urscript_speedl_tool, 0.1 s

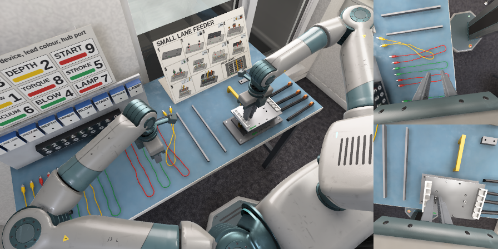R 233 808 534, 0 100 0, 88 0 48, 13. L -143 736 326, 0 100 0, 50 0 -87, 32. Base. Camera 1775, -4 85 52, 100 4 0

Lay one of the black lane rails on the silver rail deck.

speedl(in_tool([-0.009, -0.004, -0.093, 0.00, 0.00, 0.00]), a=5) # right
rq_move(229) # right
speedl(in_tool([0.000, 0.000, 0.000, 0.00, 0.00, 0.00]), a=5) # left
rq_move(192) # left
set_base([0.000, 0.000, 0.00])
